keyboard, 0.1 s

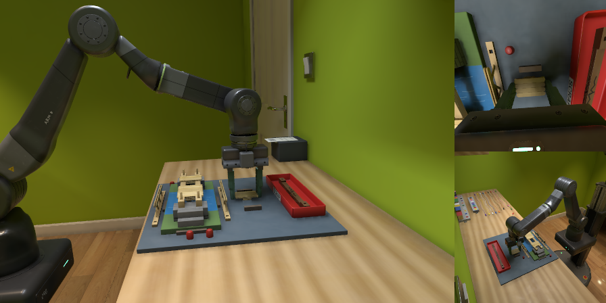R 35 276 790, 0 100 0, 99 0 11, 56. Base. Camera 1148, -1 21 98, 100 4 0

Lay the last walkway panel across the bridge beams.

> r4 x10
